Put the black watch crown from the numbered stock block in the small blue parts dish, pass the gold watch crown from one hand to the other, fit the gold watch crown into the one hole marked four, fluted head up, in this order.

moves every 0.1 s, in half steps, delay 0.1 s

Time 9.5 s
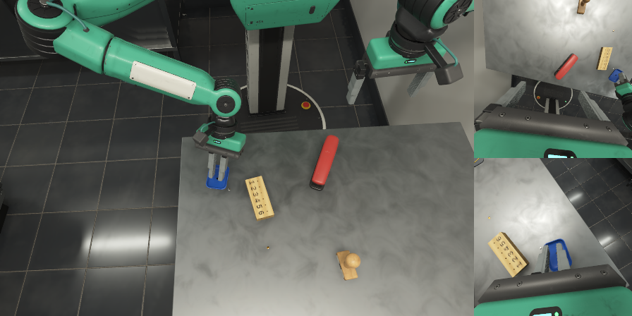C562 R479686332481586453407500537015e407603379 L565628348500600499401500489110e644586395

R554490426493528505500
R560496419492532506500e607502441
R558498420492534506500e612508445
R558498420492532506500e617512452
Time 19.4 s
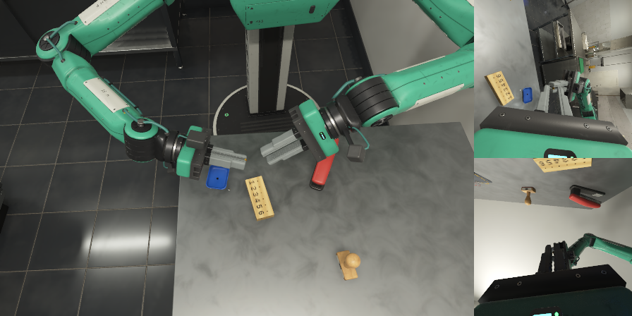C562 R497651325597515481514529595005e383645406 L507643324413542473451419531015e635634383

R502496504 L477512501
L481510501
R503498503500500500500 L490504502
hold
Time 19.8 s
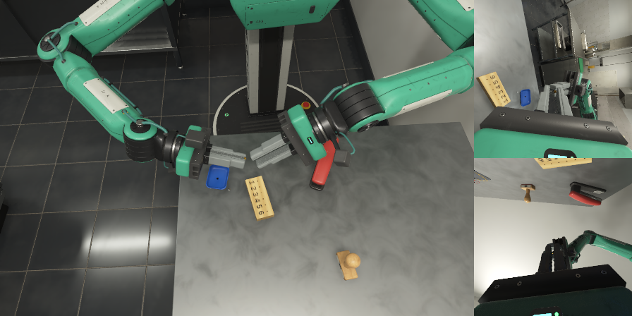C562 R497651326597514481514529595005e383646407 L503646323413542474451419532015e632635382

hold
L502498504
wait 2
L501498502
R503498503
R505498502
hold
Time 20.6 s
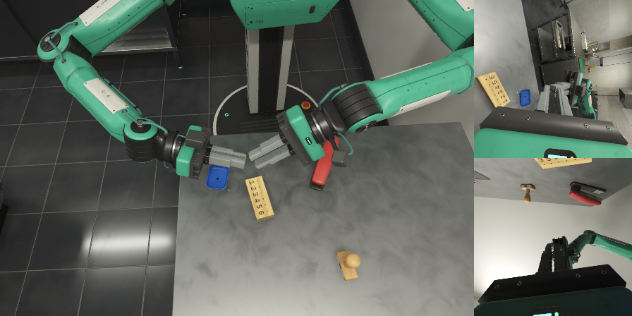C562 R497651326597513481514528595005e383646407 L502646323413542473451419532015e631635382

R503498503
hold
hold
L495496504
L489494505
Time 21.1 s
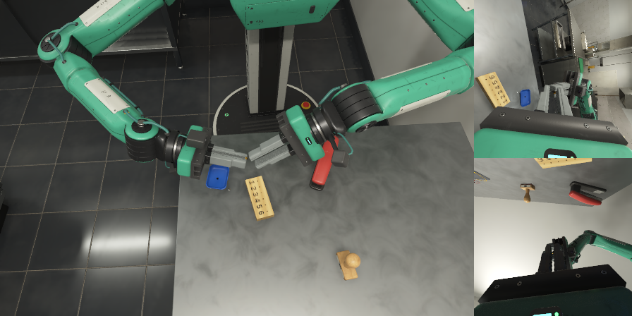C562 R498651326597513481514528595005e383646406 L502646323413542473451419532015e631635382

L484496504
L488502503
L494502502
hold
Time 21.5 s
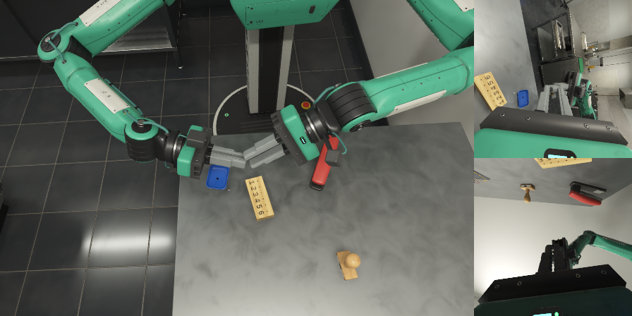C562 R498651326597513481514528595005e383646406 L499646324413542473451419532015e629635381

hold
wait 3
L502496506
hold
hold
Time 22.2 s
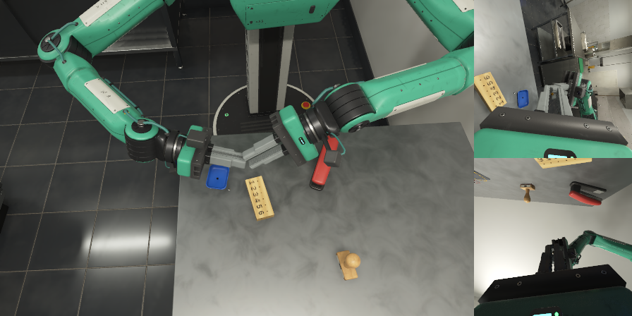C562 R498651326597513481514528595005e383646406 L499646324413542473451419532015e629635381

hold
hold
L501500502500500500494
hold
L501498502500500500497
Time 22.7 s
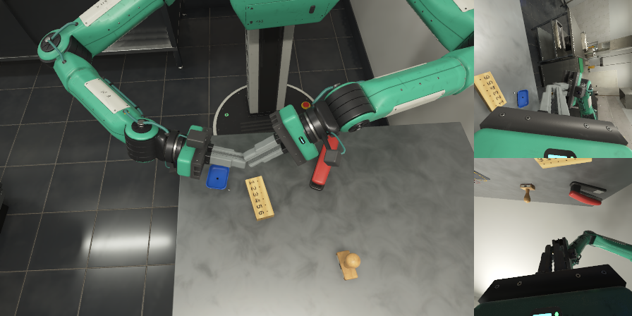C562 R498651326597514481514528595005e383646406 L499646324413542473451419532008e629635381

hold
hold
hold
L501498502498500501497
L501498502498500501504
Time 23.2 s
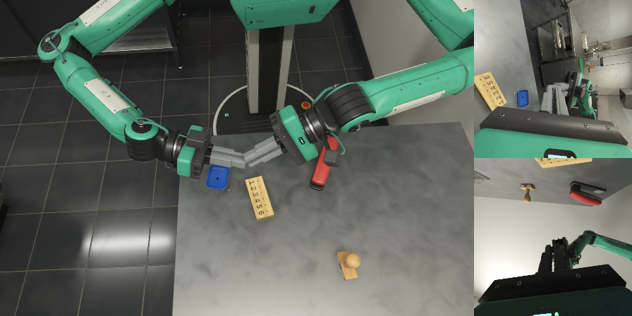C562 R498651326597513481515528595005e383646406 L499646324413542474451419532005e629635381

L502498504500500500500
hold
hold
hold
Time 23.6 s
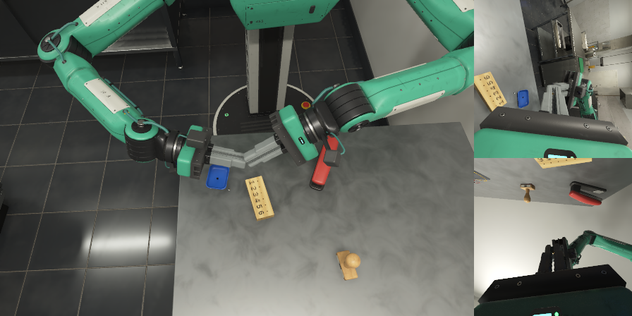C562 R498651326597513481514528595005e383646406 L499646324413542474451419532005e629635381

hold
L501498502500500500510
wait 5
L501498502
hold
hold
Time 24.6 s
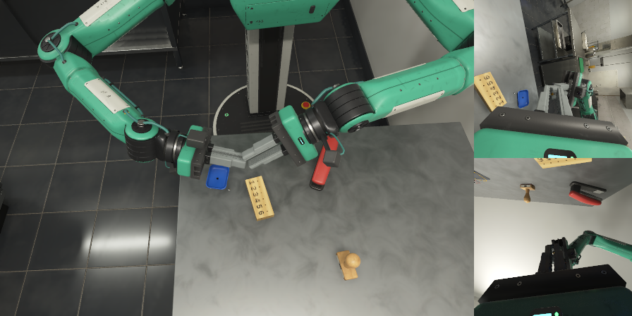C562 R498651326597513481514528595005e383646406 L499646323413542474451419532015e629635380

hold
L503498503498500501494
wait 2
L501496502500500500497
hold
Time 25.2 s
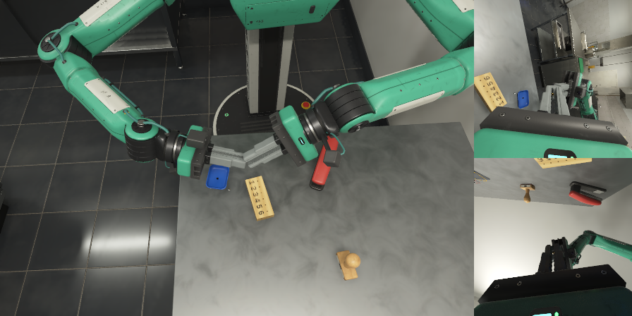C562 R498651326597514481514528595005e383646406 L499646324413542473451419532005e629635380

hold
L502498504
L502498504500500500497
hold
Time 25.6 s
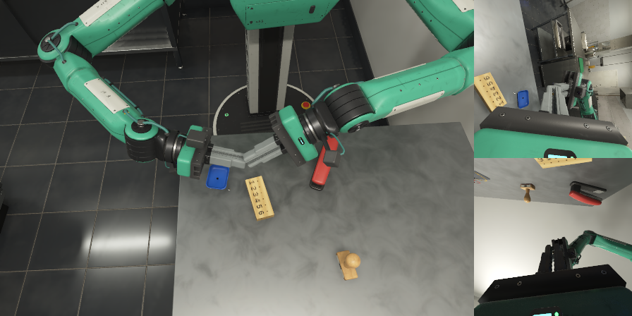C562 R498651326597513481514528595005e383646406 L499646324413542473451419532005e629635380

hold
R503498503500500500511 L501498502500500500504
hold
hold
R501498502
